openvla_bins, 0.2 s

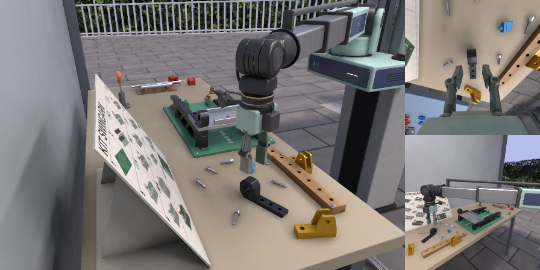R 114 59 667, 3 90 43, 73 -31 61, 42. Base. Camera 1237, -3 -90 -43

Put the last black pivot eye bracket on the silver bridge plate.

129 131 128 128 128 128 112 128 128 128
